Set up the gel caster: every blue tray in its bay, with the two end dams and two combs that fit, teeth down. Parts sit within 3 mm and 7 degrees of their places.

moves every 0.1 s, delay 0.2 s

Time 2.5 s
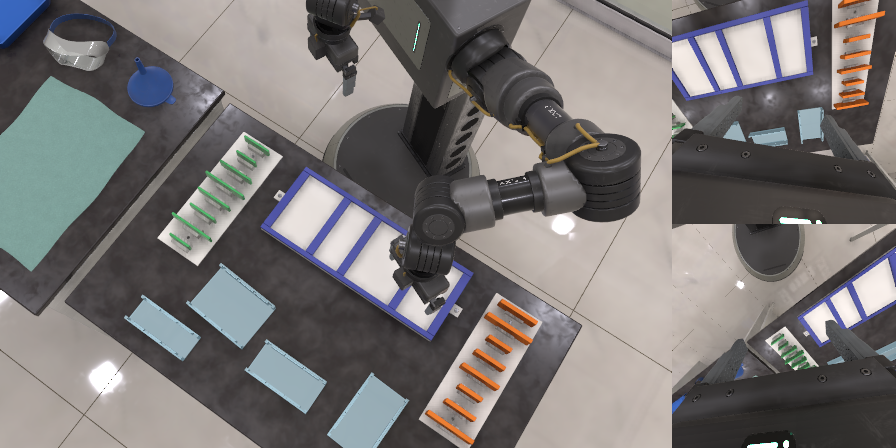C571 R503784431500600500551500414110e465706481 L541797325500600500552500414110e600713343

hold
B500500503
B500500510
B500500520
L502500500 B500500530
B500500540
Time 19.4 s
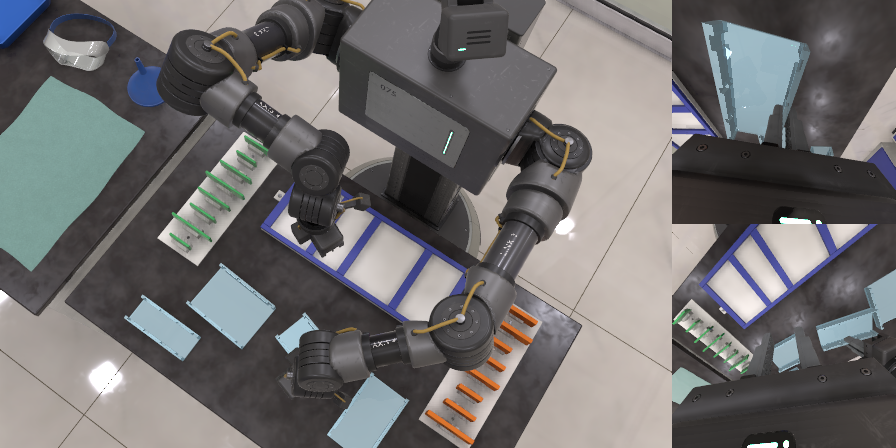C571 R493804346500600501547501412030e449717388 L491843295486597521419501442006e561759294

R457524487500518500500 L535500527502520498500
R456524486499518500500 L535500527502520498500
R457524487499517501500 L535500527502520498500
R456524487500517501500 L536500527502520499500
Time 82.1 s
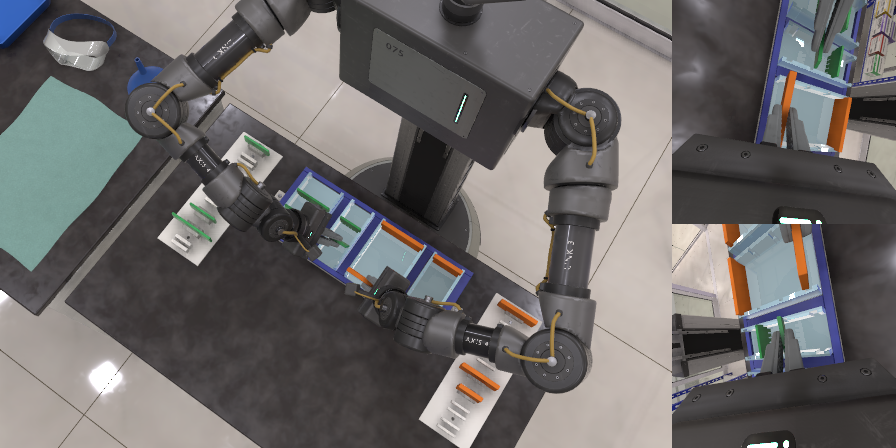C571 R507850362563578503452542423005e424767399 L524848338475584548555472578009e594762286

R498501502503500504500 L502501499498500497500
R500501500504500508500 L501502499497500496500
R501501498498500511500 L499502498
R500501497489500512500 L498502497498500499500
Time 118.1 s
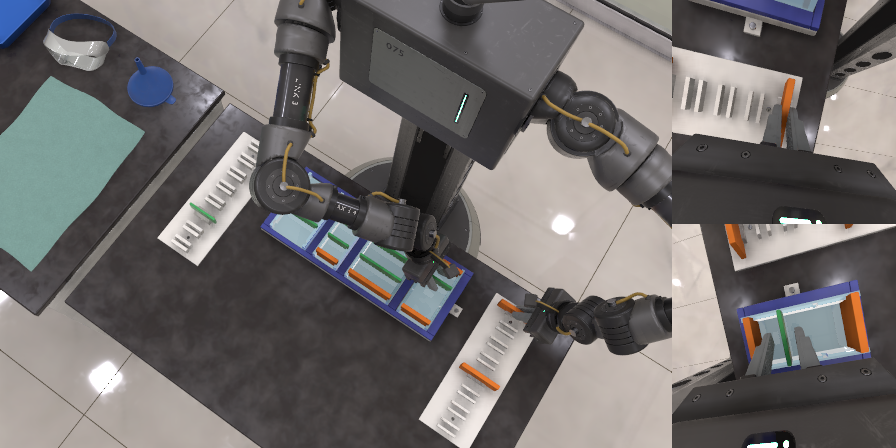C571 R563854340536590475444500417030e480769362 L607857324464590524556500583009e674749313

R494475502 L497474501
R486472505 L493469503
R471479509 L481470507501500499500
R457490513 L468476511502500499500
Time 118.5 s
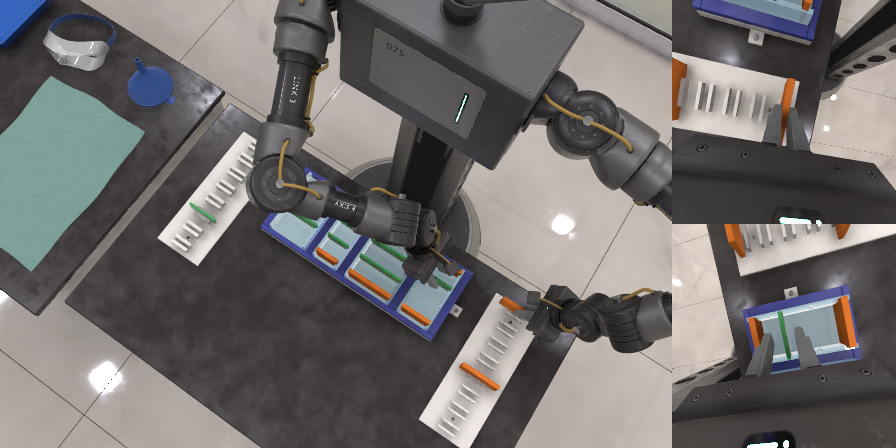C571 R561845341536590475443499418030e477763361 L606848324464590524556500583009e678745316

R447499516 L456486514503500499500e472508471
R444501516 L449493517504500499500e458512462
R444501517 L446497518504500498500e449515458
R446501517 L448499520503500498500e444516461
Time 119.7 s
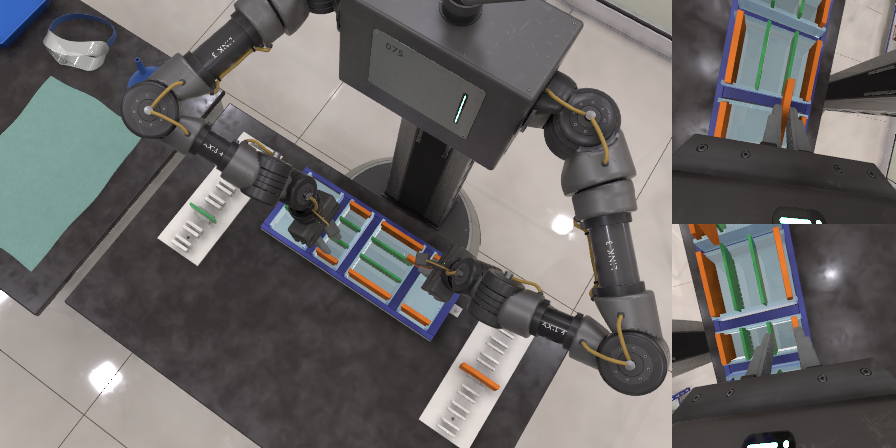C571 R499843360536590475444500417030e420756399 L549841348469588536556486581009e616759285

R446501517e475487548 L454499533503500499500e434508506
R445501517 L455499535503500499500e435507510
R446501516 L458499537503500499500e438508515
R446501517 L460499540504500499500e442508518
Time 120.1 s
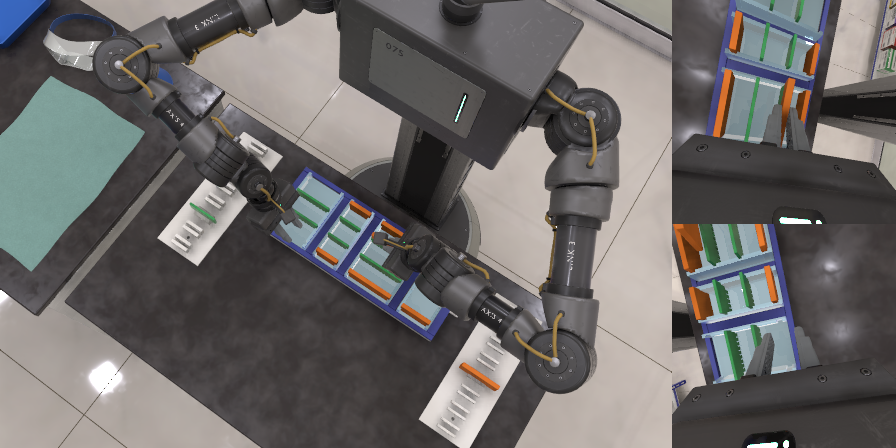C571 R477844366536590475444499417030e409752419 L531841361471587540556482581009e589763287

R445501517 L461499542504500499500e444508522
R446501517 L462499542503500499500
R447501516 L463499542503500499500
R446501516 L463499542503500499500
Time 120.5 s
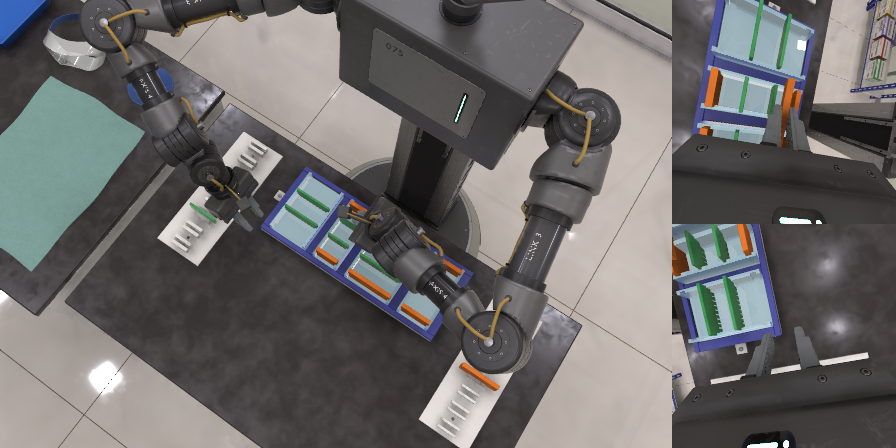C571 R455844373536590475444499417030e405748436 L515841377473585544556477580009e566766295

R448502516501500500500 L465502541503500499500
R453504515 L468506537503500499500
R467508510 L479512524
R481512505 L490515511
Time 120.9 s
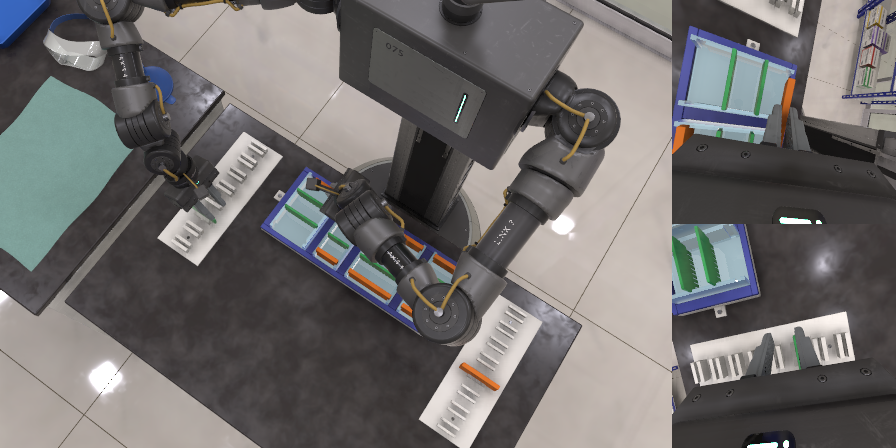C571 R434845379536590475444500417030e403746447 L500842393475584548555472578009e549770308

R494509501 L499512502
R500503499 L501504499
hold
hold
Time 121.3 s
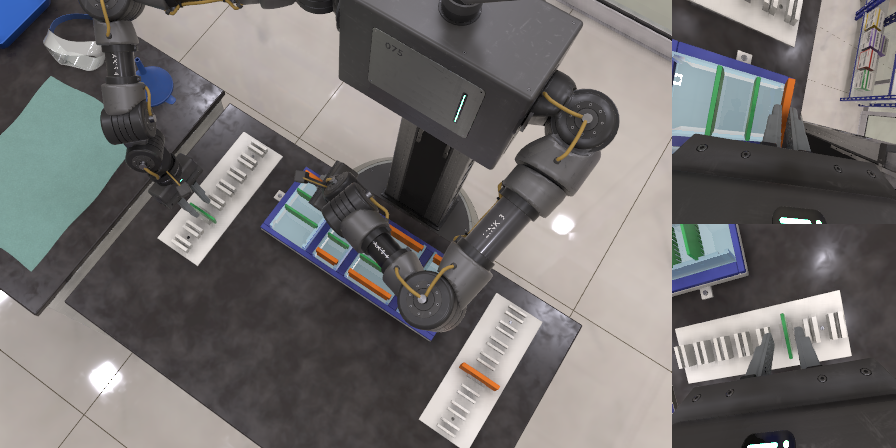C571 R430848380536590476444500417030e403747447 L498846396474584548555472578009e547774311

hold
hold
R500503500 L500503500
R501506500 L501506500
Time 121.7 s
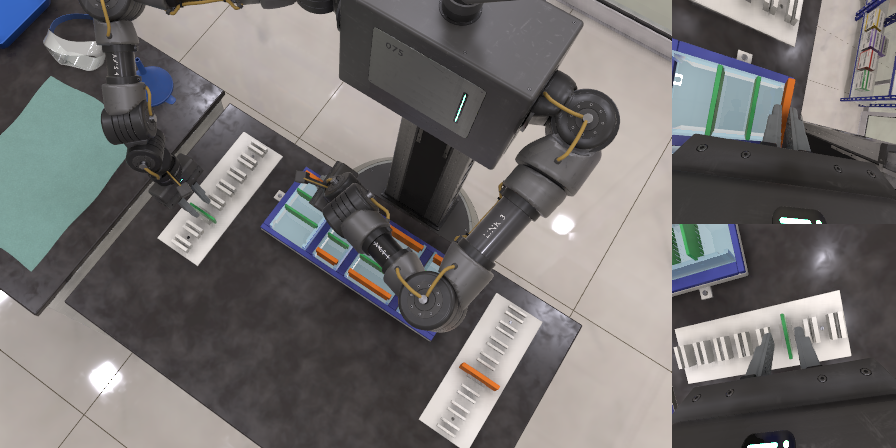C571 R429848381536590476444500417030e403747447 L498846396474584548555472578009e547774311

R501508500 L501506500
R500508500
R500508500 L502501498
R500508500 L503501498500499499500
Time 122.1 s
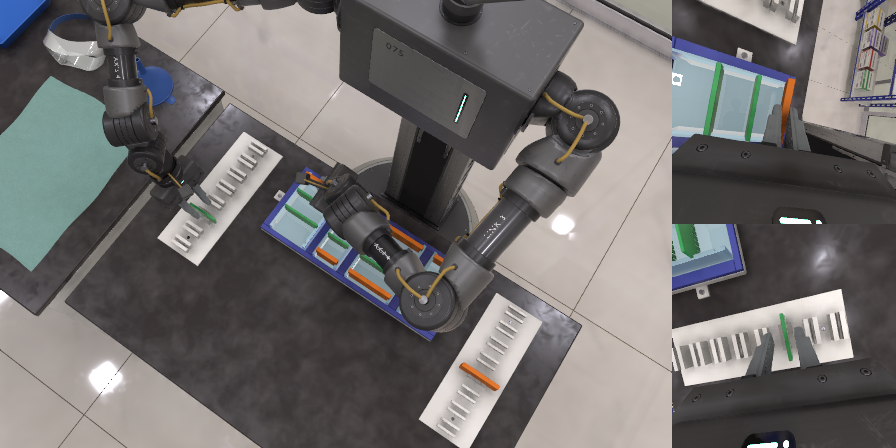C571 R429851380536590476444500417030e404749446 L498848396474584548555472578009e548775311

R500508500 L503502498498499497500
R500508500 L500502499497500495500
R500508500 L499502498
R500507500 L497502497497500499500
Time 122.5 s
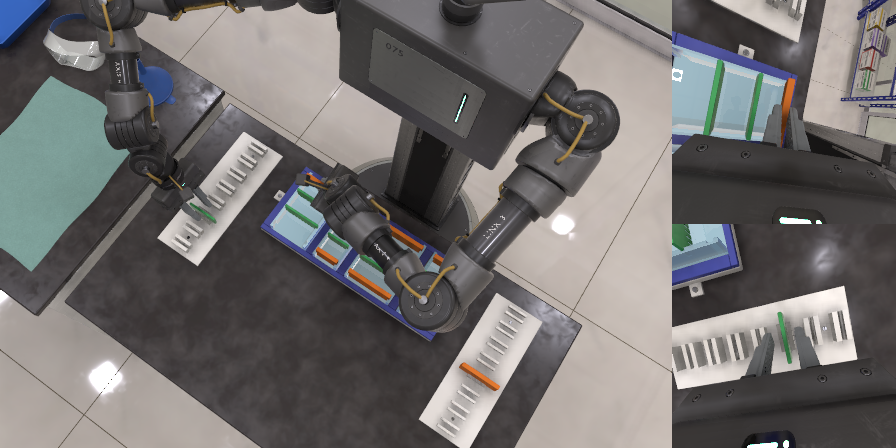C571 R429854380536590476444500417030e404751445 L498848396477585547554471579009e546775312

L499502499493500504500
R501501499 L500505502487500509500
L501513504483500512500
L501519504483500511500
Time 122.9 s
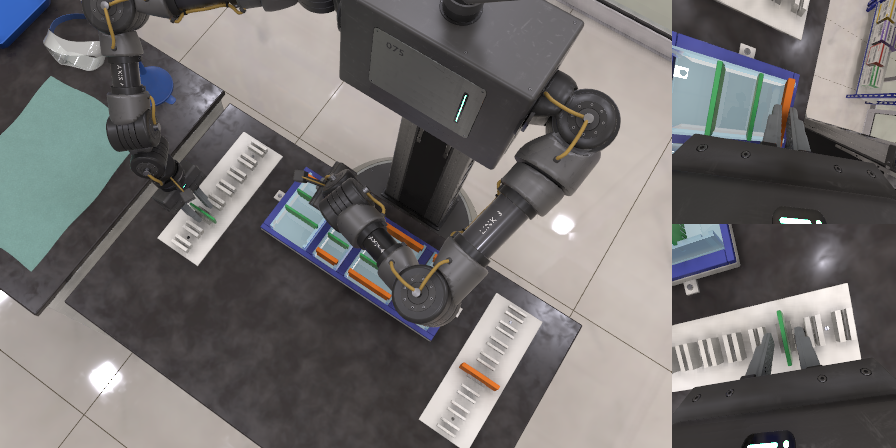C571 R430856380536590476444500417030e404752445 L498849396473588539555481581009e543773315

L500514502489500507500
L500506501
L501501500
hold
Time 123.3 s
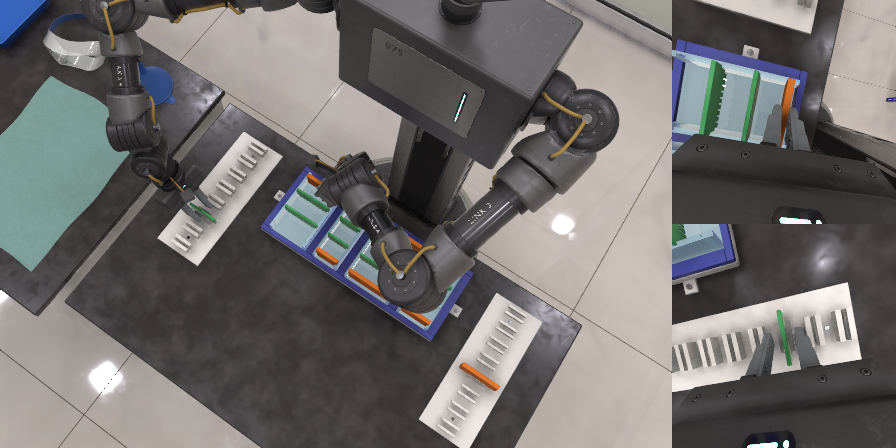C571 R429856381536590476444500417030e404752445 L498854397464590524556500583009e539776321

hold
R500500500500500500470 L501501500500500500521
R500500500
hold
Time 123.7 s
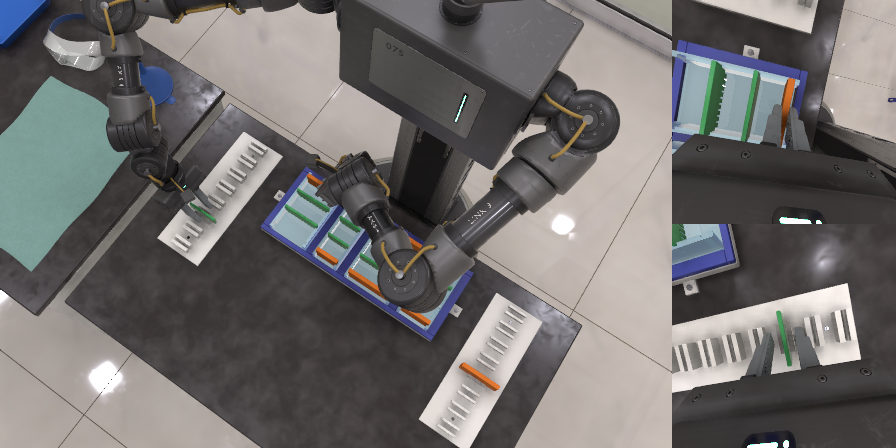C571 R429856380536590476444500417030e404752445 L498854397464590524556500583009e539776321

hold
hold
hold
R500498500 L500498501
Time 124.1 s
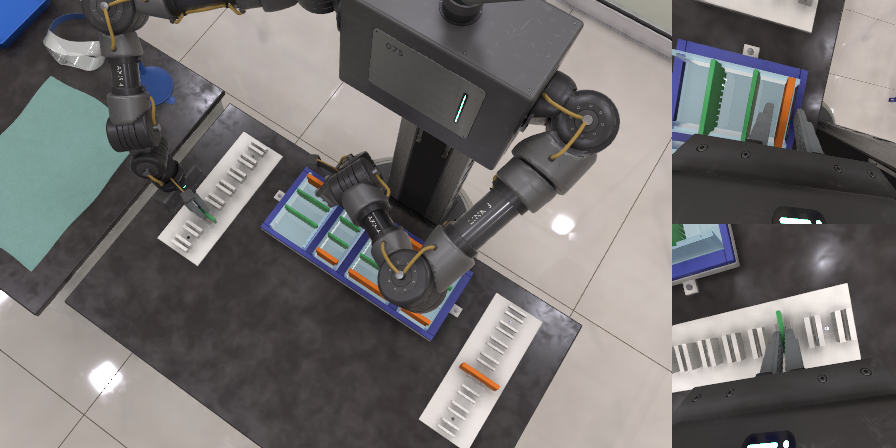C571 R429856380536590476444500417005e404752445 L499855397464590524556500583030e539776321

R500491500 L500492500
R501483500e498487503 L501483499
R503473499 L504475496
R508469498 L508472490
R520471492502500499500 L517480477
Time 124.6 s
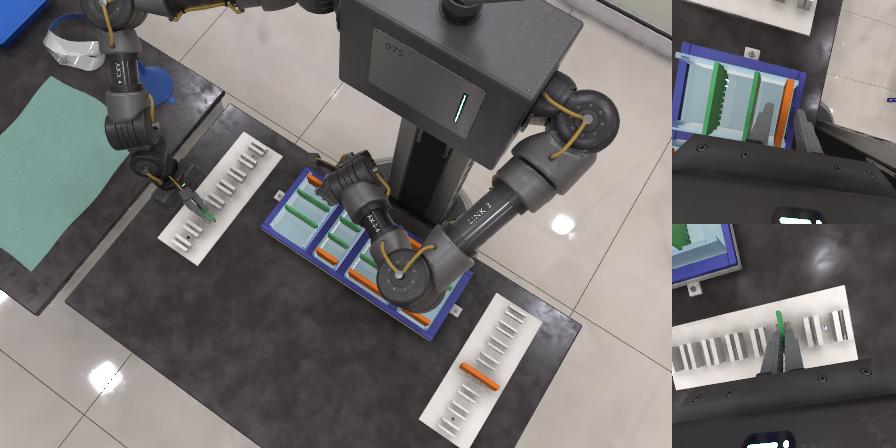C571 R430852380536590475444500417005e403748446 L499850397464590524556500583030e538772320

R534478486503499497500 L527490465e527486466
R545487481504499497500 L534498457
R550494478504500497500 L535500455
R553499478504500496500 L535502456
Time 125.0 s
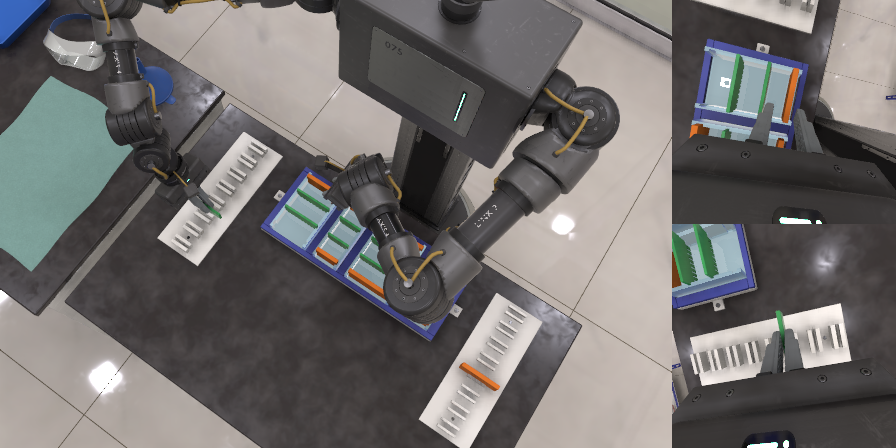C571 R439842377538590478444503417005e404744441 L506843387464590524556501583030e547766308

R553500479503500496500 L534501457
R553500480503499496500e511509457 L534501457
R554499479503500496500e513507456 L535501456
R555499478504500496500 L535502455
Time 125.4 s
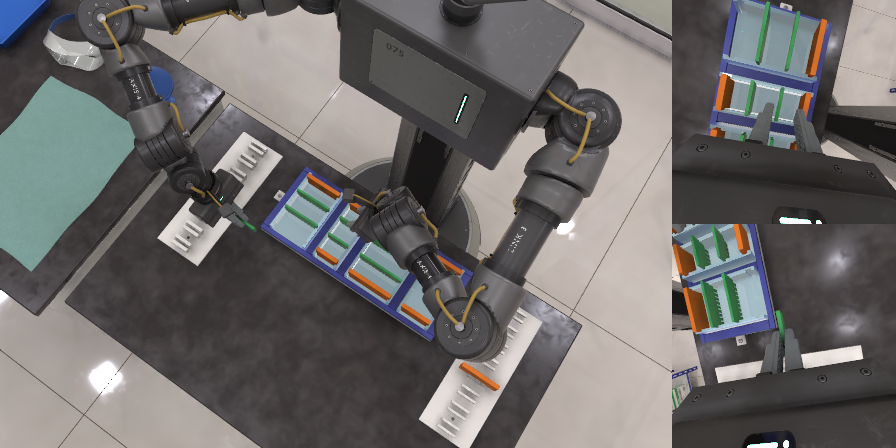C571 R460841368542589483444510418005e407747426 L520844369464590524556500583030e571766293

R554499477504500496500 L535502455
R554499477504500496500 L535501456e570487487
R553500479503500496500 L535501457
R553500480503500496500 L534500457
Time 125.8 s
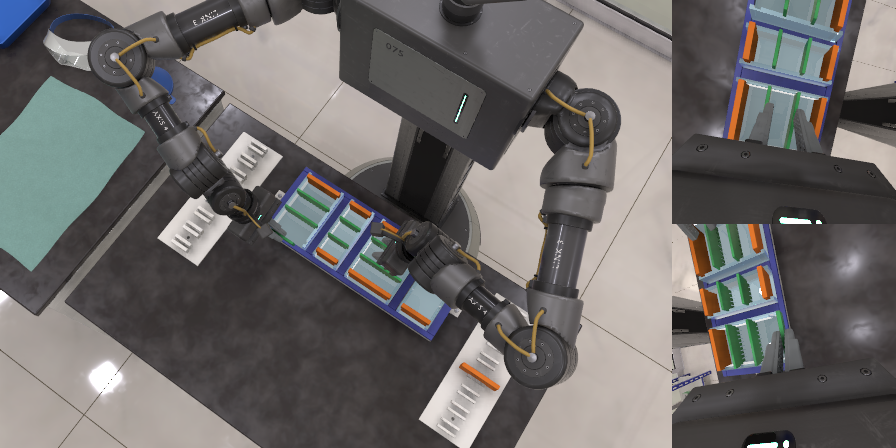C571 R481841359547588488445518418005e414751408 L534844351464590524556500583030e599763286

R553500479503499497500 L534501456
R553499478504499497500 L534501455
R554499477504500496500 L535501455
R554499478504500496500e537508463 L535501456
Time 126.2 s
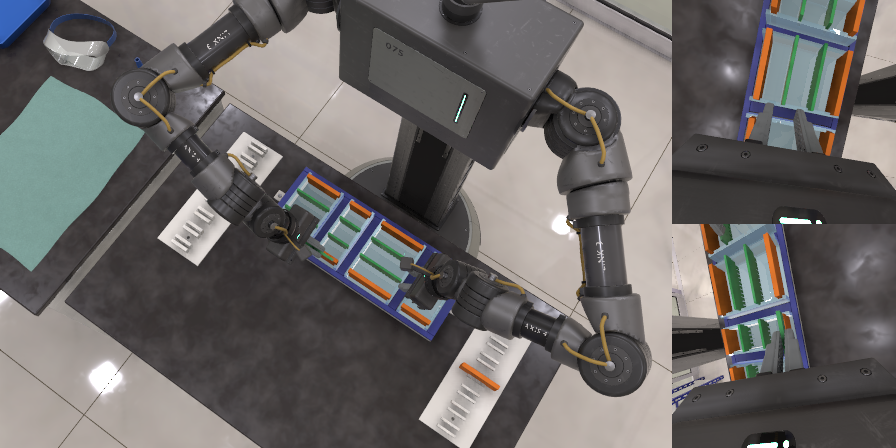C571 R502841351551586493447524419005e426756391 L548844334464590524556500583030e625757286

R553500479503500496500e538507466 L534501457e540485511
R553499479503500497500 L534501456500500499500e534483510
R553499478503500496500 L534501455
R553499478503500496500 L534501456
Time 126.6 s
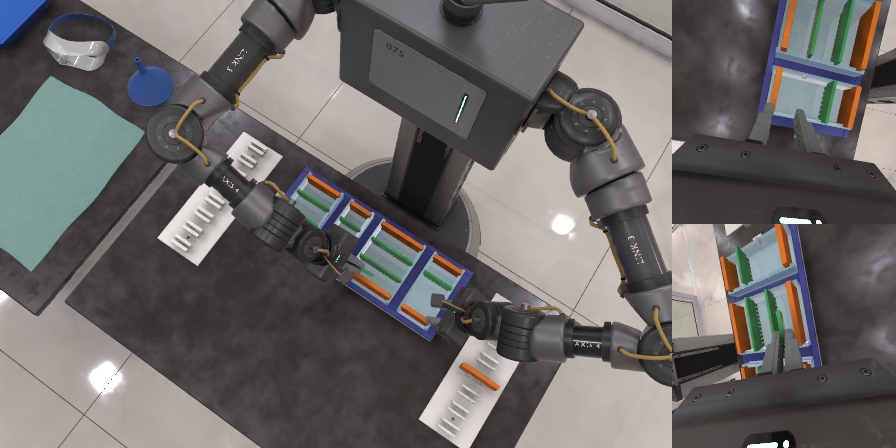C571 R524841342556583497449532420005e442759377 L562845316464590524556500583030e642751290

R552500479503500496500 L534501457
R550503480503500497500 L532502459
R545507482503500497500 L530504462
R529513488 L521508474
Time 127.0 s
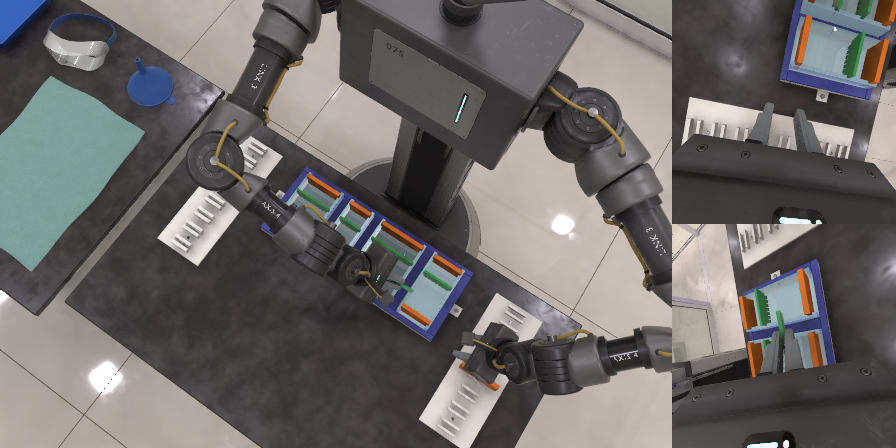C571 R545841333560580502451538422005e460763367 L576845299464590525556500583030e652748295

R513516494501501499500 L512512485
R502512499 L503510495
hold
L499500500
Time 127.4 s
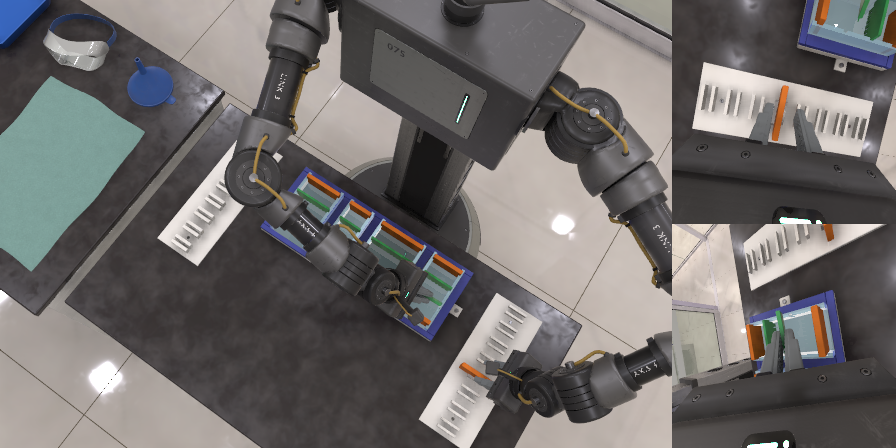C571 R556846329561579504451542423005e469767365 L584849289464590525556500583030e652748295

hold
hold
R501506499 L500503500
R501512499 L500505500
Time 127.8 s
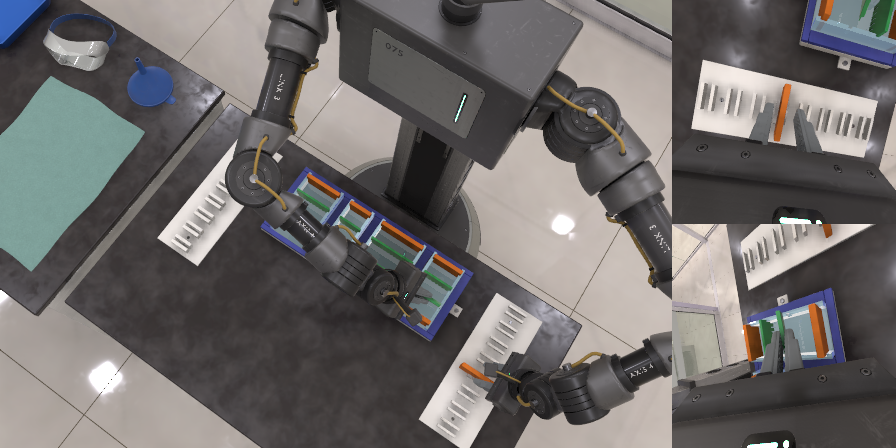C571 R556846329562579503451541423005e469767365 L583849289464590525556500583030e652748295

R501512500 L500507501
R500506500 L500508501
R498502501500500501500 L500508501
R497501502 L500508500
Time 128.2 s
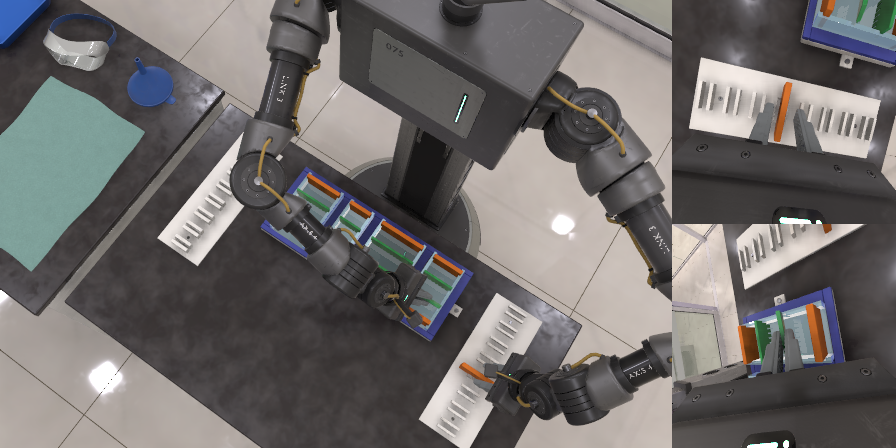C571 R556850329562579504451542423005e471770365 L583851289464590525556500583030e651750295

R497502502502500504500 L500508500
R499502500502500506500 L499508500
R500501498496500509500 L500508500
R500501498489500511500 L501507500
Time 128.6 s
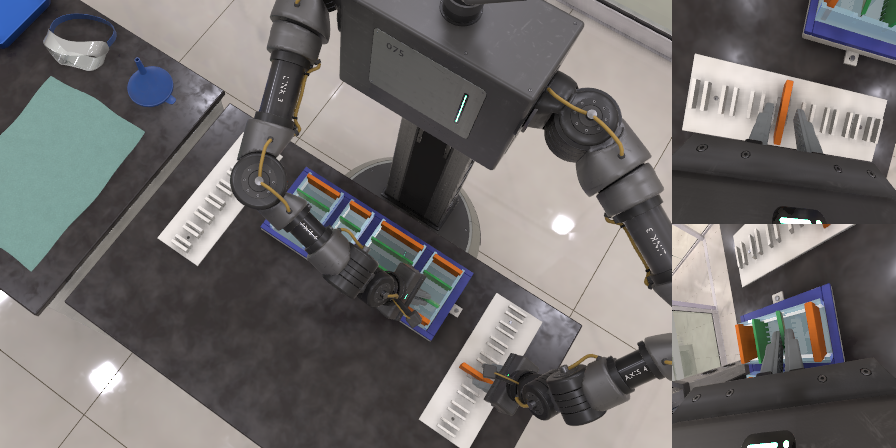C571 R555851329559581505450541424005e473768364 L583855289464590525556500583030e650752294

R501501500484500512500 L501504501
R501503501483500511500
R502506501483500511500 L499500500
R502508502484500510500
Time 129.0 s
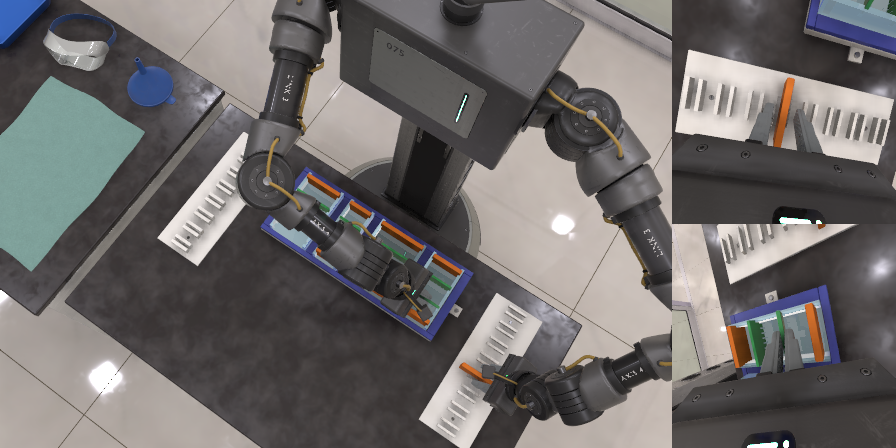C571 R556851329546588492445521419005e474765362 L584857289464590525556500583030e650753294

R502505501489500507500
hold
hold
hold
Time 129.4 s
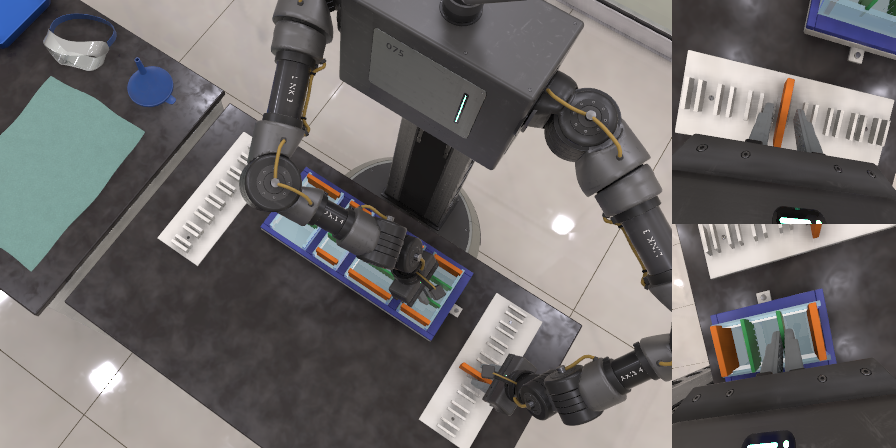C571 R556853330535590475444499417005e477765362 L584857289464590525556500583030e650753294

hold
R500501501501500500525 L500500500500500500470
hold
hold
hold
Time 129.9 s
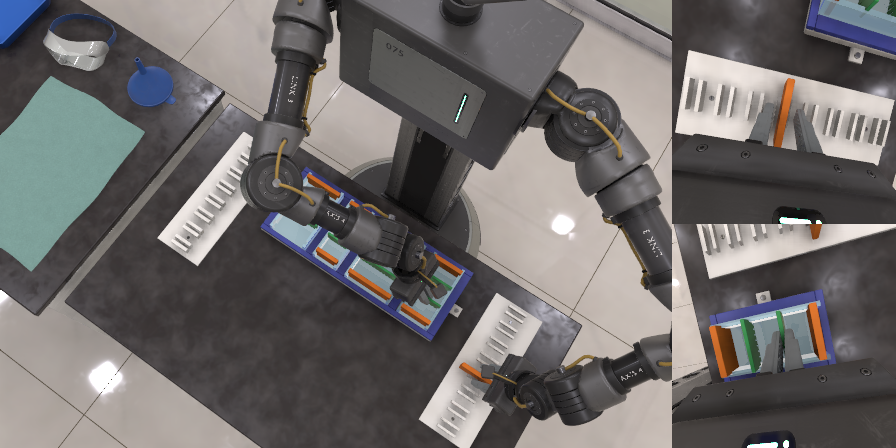C571 R556854330535590475444499417009e477765362 L583857289464590524556500583021e650753294

hold
hold
R500498500 L500498500
R500493500 L500491500
R500485500 L499481500
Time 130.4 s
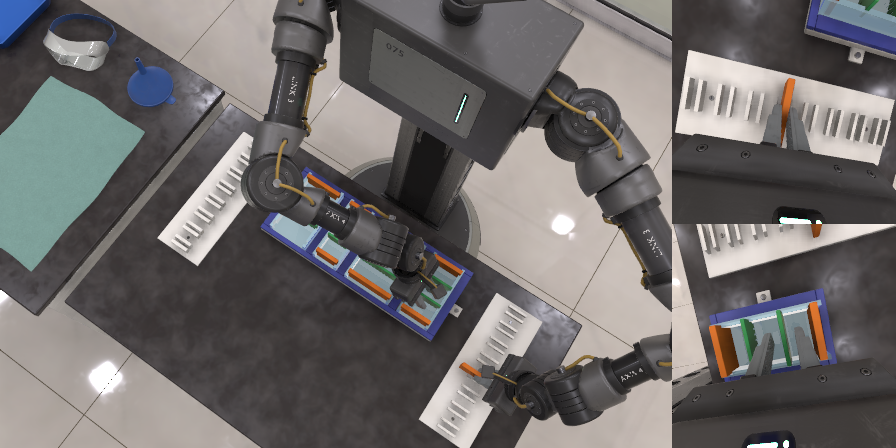C571 R557854330535590476444500417030e477765362 L583857289464590525556500583009e650752294

R498477502 L497472503
R492472505 L492467507501500500500e506484501
R480476511 L481470515502500500500e496486496
R467482517 L469477523503500499500
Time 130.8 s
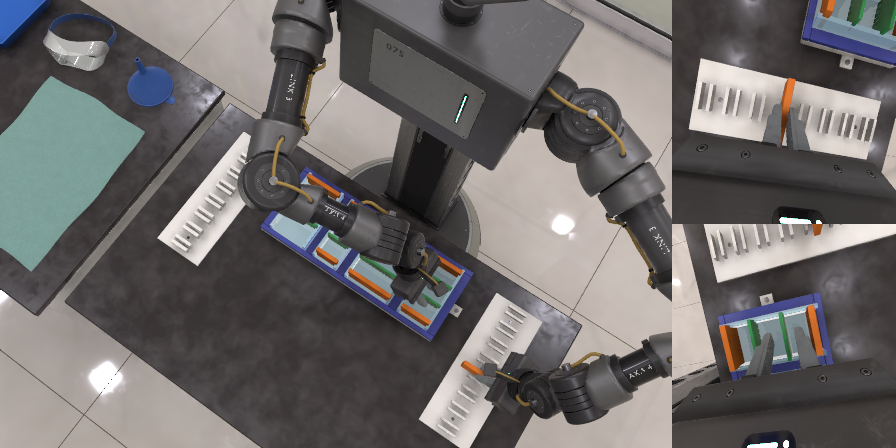C571 R556846331536590476444500417030e474760361 L582847290464590524556500583009e653748295

R458489522 L458487531503500498500
R454493525 L453495534503500498500
R454494525 L452498536504500499500
R454494525 L452499537504500499500
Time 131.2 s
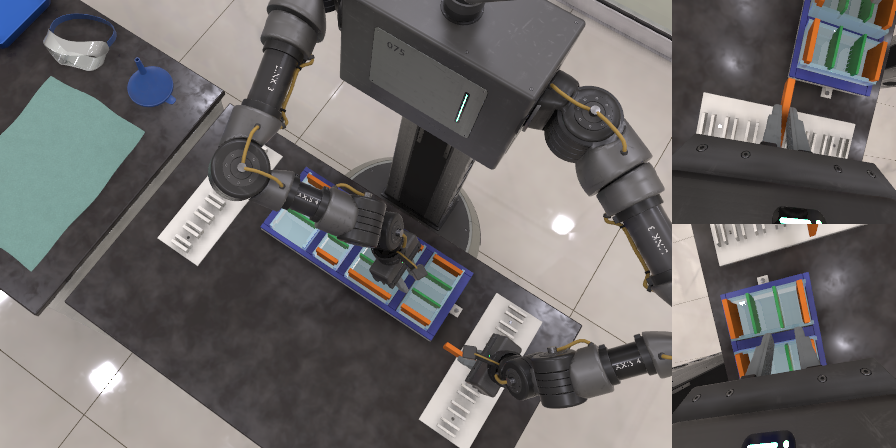C571 R541840339536590475444500417030e459755366 L568841301466590528556495583009e644747291

R455494525e456490525 L453499537504500499500e453508486
R455494526e457489528 L452499537504500499500
R454494526e457490532 L452499536503500499500
R454494526e457492537 L452499537503500499500
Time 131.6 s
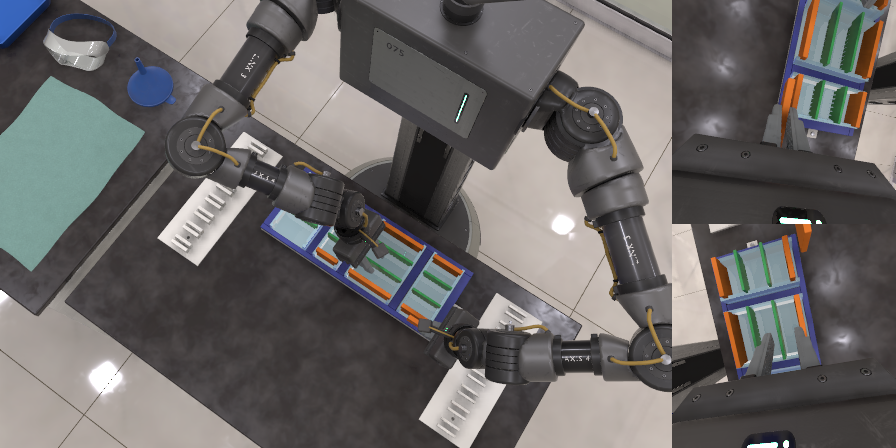C571 R523838349535590475444500417030e441751376 L549841315467589533556490582009e626750285

R454495525e459492540 L452499537504501499500
R455494525e461491543 L452498536504500499500
R456494525e463491546 L453499536504500499500
R455494525e465491550 L452499536503500499500
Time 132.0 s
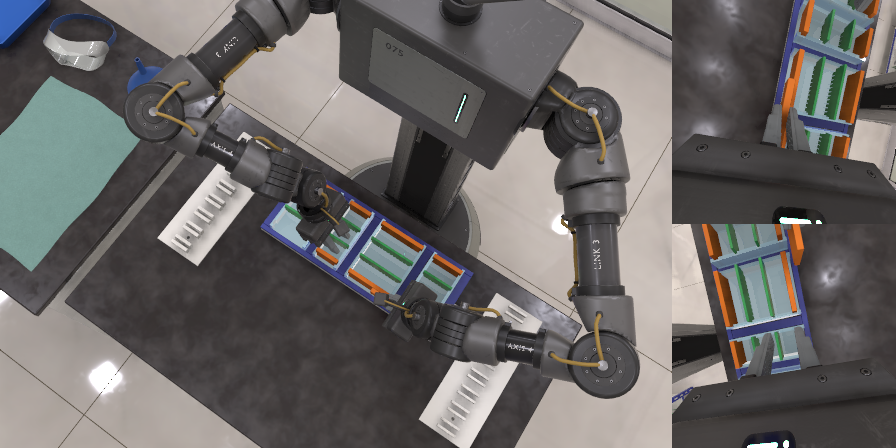C571 R504835359536590475444500417030e424748391 L529841330469588537556485581009e603754283

R454494525e469492553 L452499536503500499500
R454494525e472491555 L452499537503500499500
R455494525e476488555 L453499536503500499500
R456494525 L453499536504500499500
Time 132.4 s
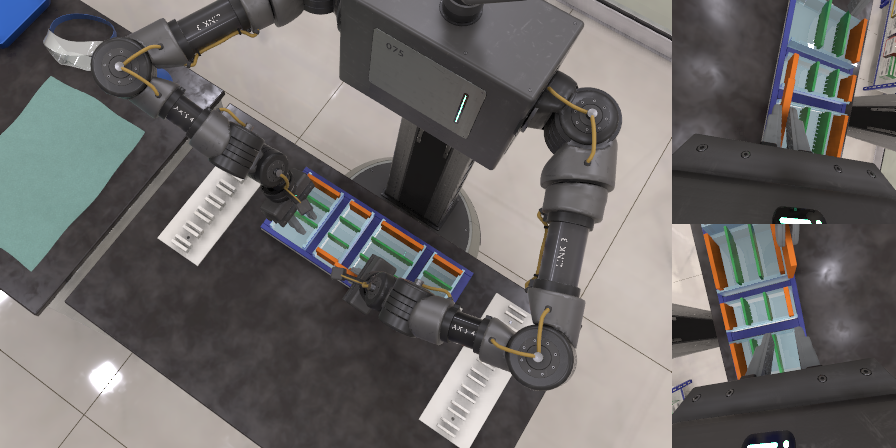C571 R486833369536590475444500417030e411745412 L510841344471586541556480581009e581758287

R455494525 L453499536504500499500
R455494525 L453499536504500499500
R458494524 L455501534503500499500
R462495522 L459505531502500499500
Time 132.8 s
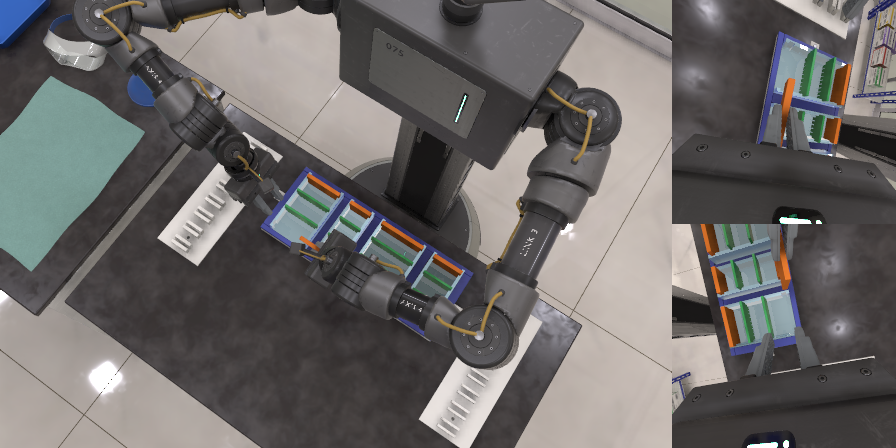C571 R468830378536590475444500417030e404741436 L491840358473584546555474579009e560761297

R470496516e498492533 L472511522502500500500
R480498511 L487515510
R491499505 L497512502
L500505499
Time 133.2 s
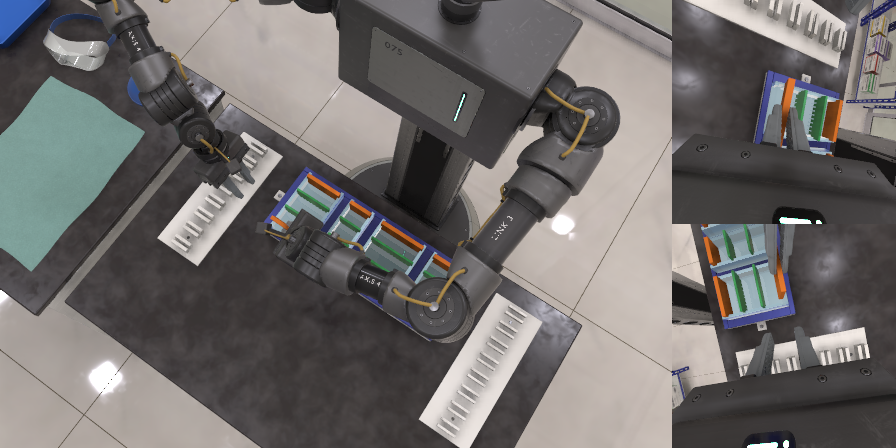C571 R455829386536590475444500417030e403738451 L479844368474583549555472578009e549765306

hold
hold
hold
hold
